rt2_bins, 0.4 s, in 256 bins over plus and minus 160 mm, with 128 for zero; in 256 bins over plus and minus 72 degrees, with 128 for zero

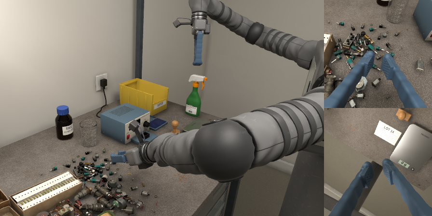R 514 -141 357, -18 31 -93, 39 -85 -35, 18. L 626 274 93, 82 -25 -52, -32 -94 -6, 15. Camera 177 941 642, 37 -83 -41, -90 -43 6

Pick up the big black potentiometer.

0 137 126 129 124 139 101 218 133 127 113 127 138 152 225
